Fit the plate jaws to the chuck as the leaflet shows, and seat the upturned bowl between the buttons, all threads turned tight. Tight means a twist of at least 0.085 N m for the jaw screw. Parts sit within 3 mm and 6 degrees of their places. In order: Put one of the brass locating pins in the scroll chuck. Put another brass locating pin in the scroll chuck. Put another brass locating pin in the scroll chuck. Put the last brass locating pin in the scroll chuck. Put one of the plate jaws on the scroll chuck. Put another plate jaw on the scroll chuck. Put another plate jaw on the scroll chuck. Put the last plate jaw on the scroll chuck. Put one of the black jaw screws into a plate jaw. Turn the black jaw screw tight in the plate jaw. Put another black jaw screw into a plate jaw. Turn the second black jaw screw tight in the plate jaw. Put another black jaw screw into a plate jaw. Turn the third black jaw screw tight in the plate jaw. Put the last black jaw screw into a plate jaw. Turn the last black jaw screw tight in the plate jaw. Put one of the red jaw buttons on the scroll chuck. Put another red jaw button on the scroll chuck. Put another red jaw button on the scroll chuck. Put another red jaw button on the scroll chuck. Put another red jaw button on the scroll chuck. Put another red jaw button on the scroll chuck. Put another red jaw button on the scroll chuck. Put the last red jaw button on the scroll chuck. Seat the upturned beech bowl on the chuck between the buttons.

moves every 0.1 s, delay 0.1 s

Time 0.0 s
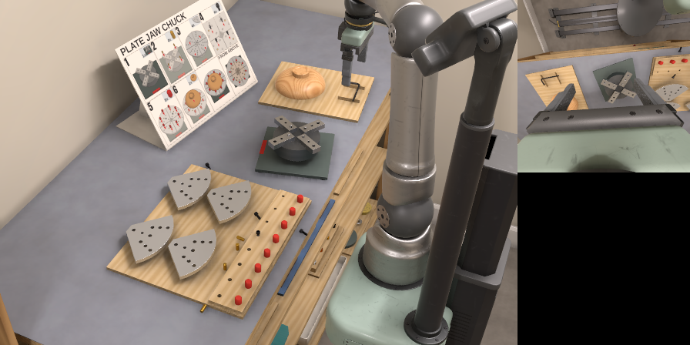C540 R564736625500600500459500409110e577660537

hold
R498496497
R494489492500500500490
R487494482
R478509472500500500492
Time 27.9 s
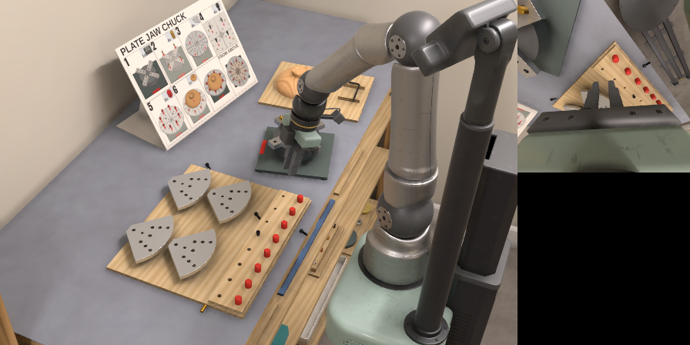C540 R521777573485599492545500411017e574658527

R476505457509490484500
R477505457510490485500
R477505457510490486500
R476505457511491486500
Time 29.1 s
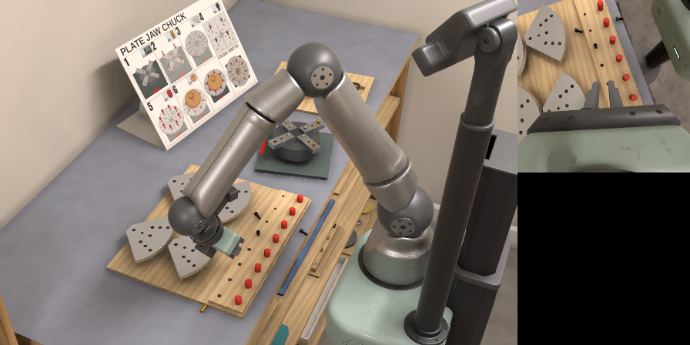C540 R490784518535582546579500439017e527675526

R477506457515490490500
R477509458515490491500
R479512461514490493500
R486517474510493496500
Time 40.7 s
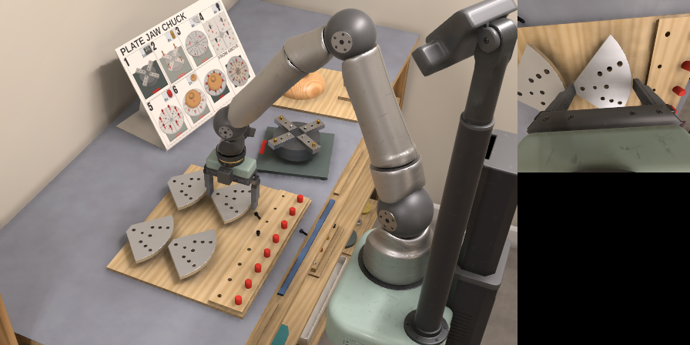C540 R489794571500600500592500461108e549670553

R500500501500499500460
R500500500500499500460
R500500500500500500460
R500500500500501500490
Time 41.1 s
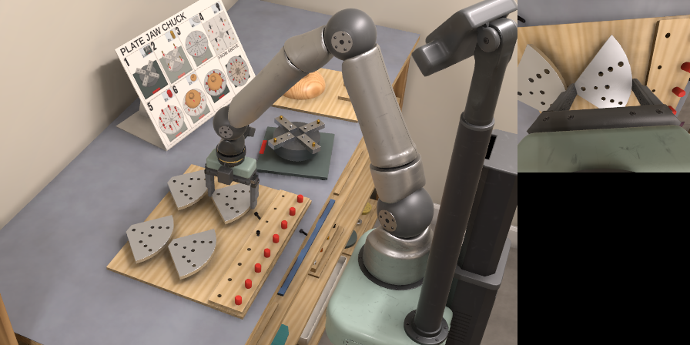C540 R489794571500600500592500461102e549670553

R500500500500500500490
R500500500500500500490
hold
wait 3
R500488500
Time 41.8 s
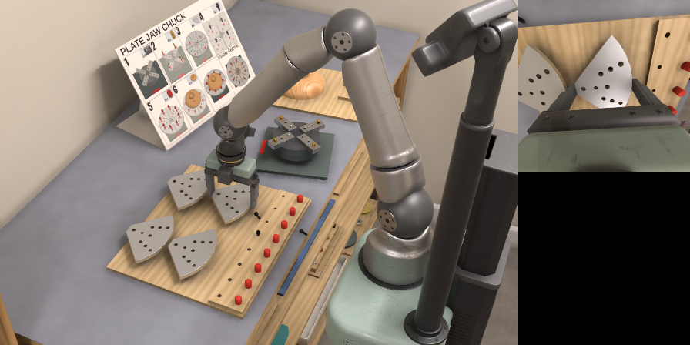C540 R489794571500600500592500461102e549670553

R502475501
R508463506500502500500
R515460512500505500500
R526470521500509500500
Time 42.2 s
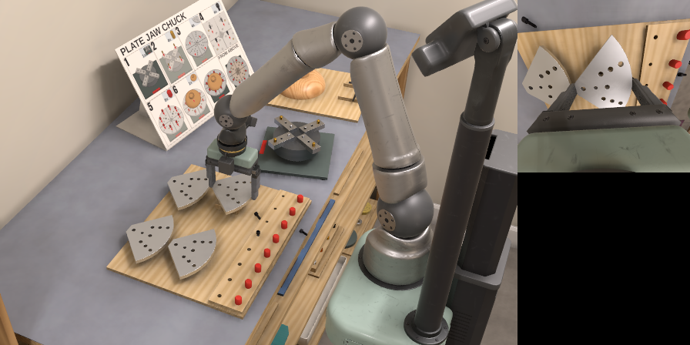C540 R491785572500600500592500460102e555666548

R536485529500511500500
R541493533500513499500
R541494533500513499500
R541494533500513500500
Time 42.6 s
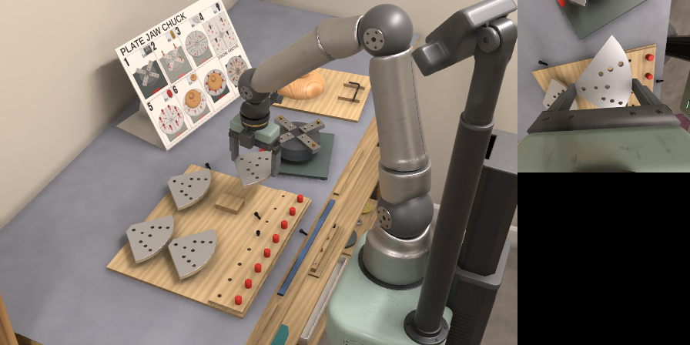C540 R505776583500600500584500445102e565662543

R541494534500513500500
R541494534500513500500
R540495533500513499500
R540496532500513499500
